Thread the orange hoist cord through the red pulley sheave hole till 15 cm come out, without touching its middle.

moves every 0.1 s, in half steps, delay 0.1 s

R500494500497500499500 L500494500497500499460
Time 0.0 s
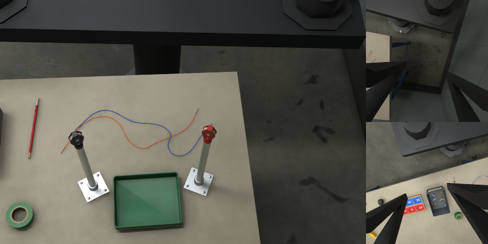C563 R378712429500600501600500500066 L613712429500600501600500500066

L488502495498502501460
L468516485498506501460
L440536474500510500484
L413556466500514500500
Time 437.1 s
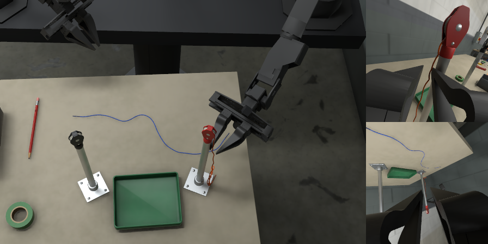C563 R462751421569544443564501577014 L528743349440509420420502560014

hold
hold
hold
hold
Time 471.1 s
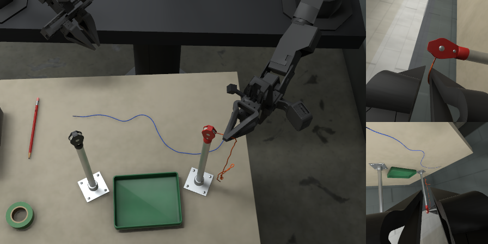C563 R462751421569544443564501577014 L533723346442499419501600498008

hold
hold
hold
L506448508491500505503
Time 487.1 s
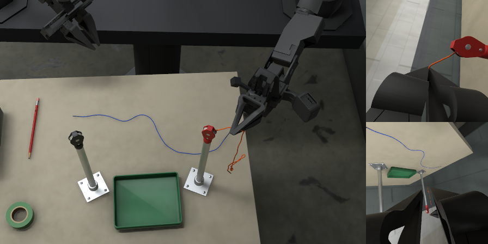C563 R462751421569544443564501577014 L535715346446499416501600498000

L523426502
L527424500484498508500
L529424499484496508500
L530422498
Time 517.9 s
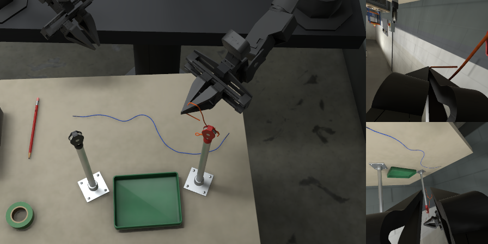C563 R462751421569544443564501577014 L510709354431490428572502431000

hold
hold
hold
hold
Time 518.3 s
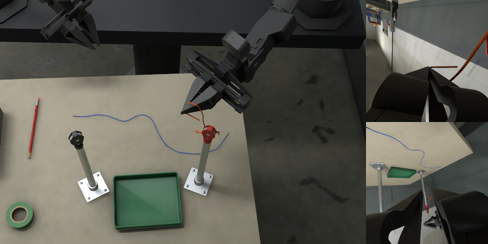C563 R462751421569544443564501577014 L510709354431490428572502431000

hold
hold
hold
hold
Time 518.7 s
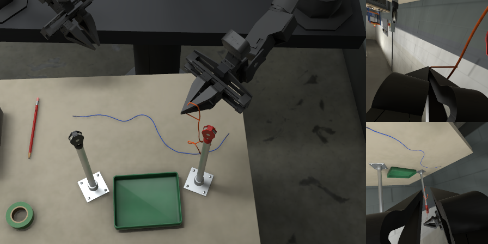C563 R462751421569544443564501577014 L510709354431490428572502431000

hold
hold
hold
hold
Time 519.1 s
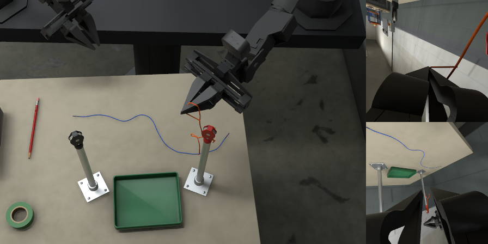C563 R462751421569544443564501577014 L510709354431490428572502431000

hold
hold
hold
hold
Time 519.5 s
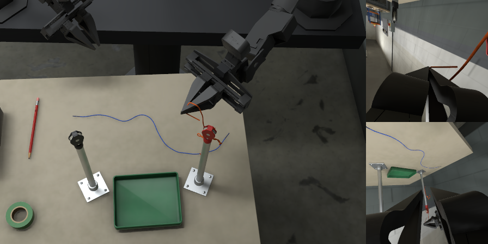C563 R462751421569544443564501577014 L510709354431490428572502431000

hold
hold
hold
hold
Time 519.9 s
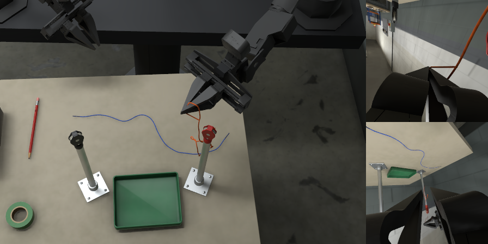C563 R462751421569544443564501577014 L510709354431490428572502431000

hold
hold
hold
hold
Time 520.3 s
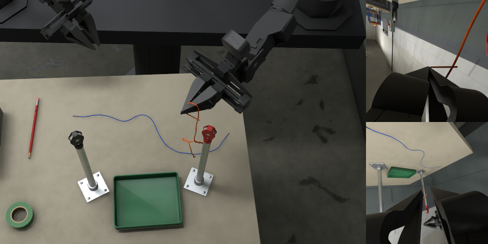C563 R462751421569544443564501577014 L510709354431490428572502431000

hold
L432458560496514505500
L432458560500512500500
L430458560504510498500
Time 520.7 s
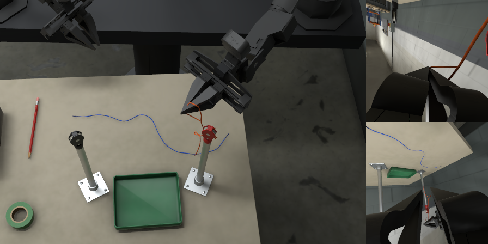C563 R462751421569544443564501577014 L510709354432492427573502432000

L429454563505508497500
L431446567504508498500
L433440568504508498500
L435432567502508499500
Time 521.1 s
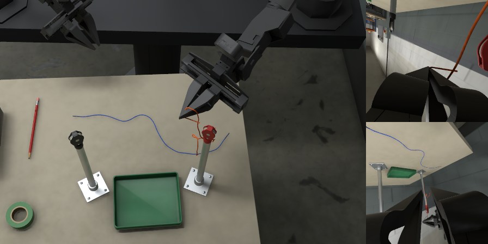C563 R462751421569544443564501577014 L509713353435503424576502435000

L436426568501508502500
L436426568501508502500
L434428569501510502500
L433428572503510501500
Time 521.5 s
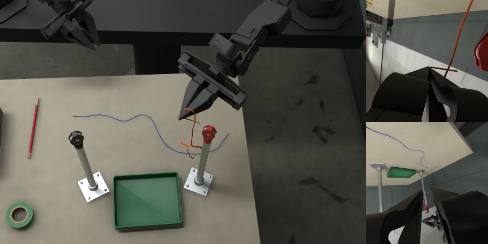C563 R462751421569544443564501577014 L509714353439511422579502438000

L435426571503510501500
L435426571502508504500
L438426568502506504500
L438426568499506503500
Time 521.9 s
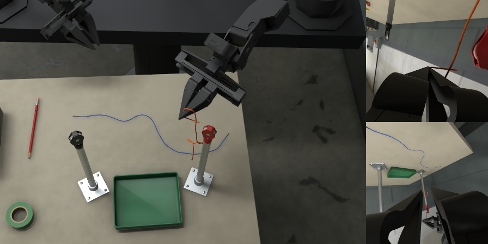C563 R462751421569544443564501577014 L509714354442520421581504441000

L436428568497508499500
L433430568500510500500
L435432567501510502500
hold
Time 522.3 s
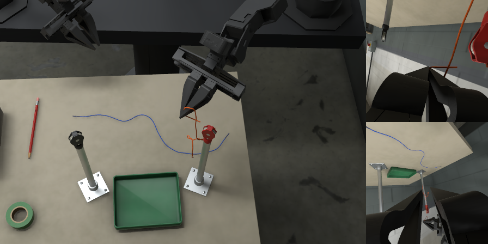C563 R462751421569544443564501577014 L509713354446525420583501444000

L432440566497512508500
hold
hold
hold
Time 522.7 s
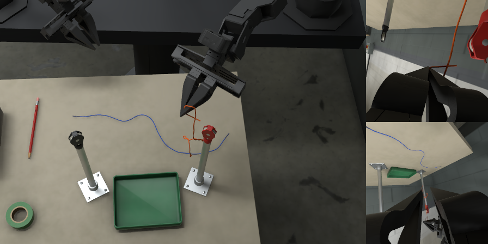C563 R462751421569544443564501577014 L510713354448528419584502446000

hold
hold
hold
hold
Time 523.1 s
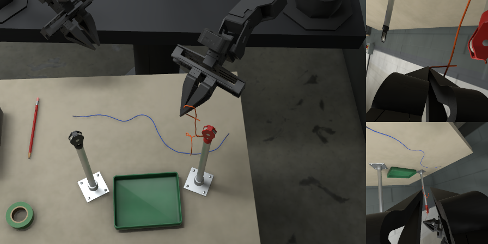C563 R462751421569544443564501577014 L510713355448528419584502446000

hold
hold
hold
hold
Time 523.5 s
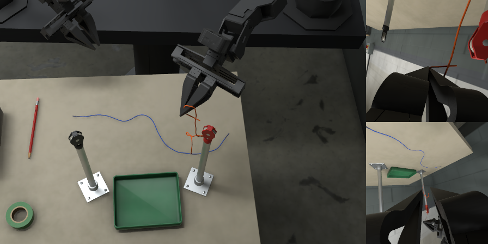C563 R462751421569544443564501577014 L510713355448528419584502446000

hold
hold
hold
hold
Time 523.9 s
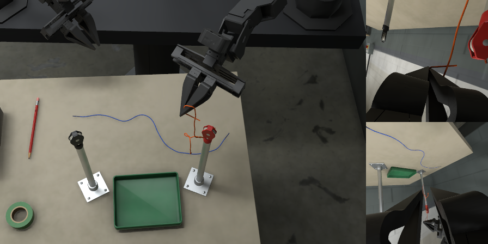C563 R462751421569544443564501577014 L510713355448528419584502446000

hold
hold
hold
hold
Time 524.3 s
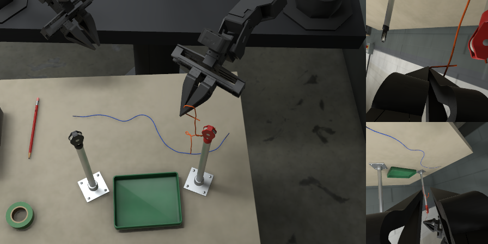C563 R462751421569544443564501577014 L510713355448528419584502446000

hold
hold
hold
hold
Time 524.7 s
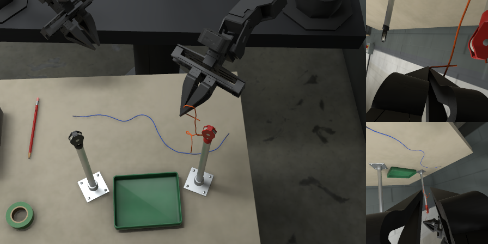C563 R462751421569544443564501577014 L510713355448528419584502446000

hold
hold
hold
hold
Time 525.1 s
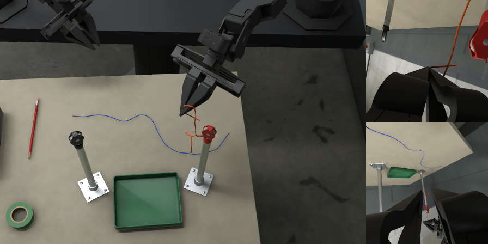C563 R462751421569544443564501577014 L510713355448528419584502446000

hold
hold
hold
hold
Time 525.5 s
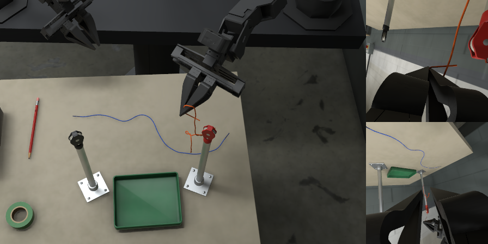C563 R462751421569544443564501577014 L510713355448528419584502446000

hold
hold
hold
hold
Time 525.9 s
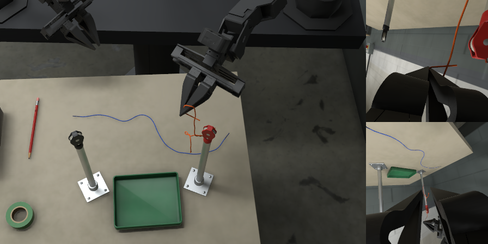C563 R462751421569544443564501577014 L510713355448528419584502446000

hold
hold
hold
hold
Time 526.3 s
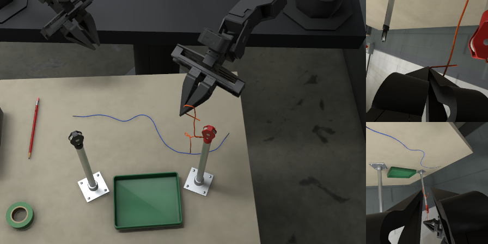C563 R462751421569544443564501577014 L510712355448528419584502446000

hold
hold
hold
hold
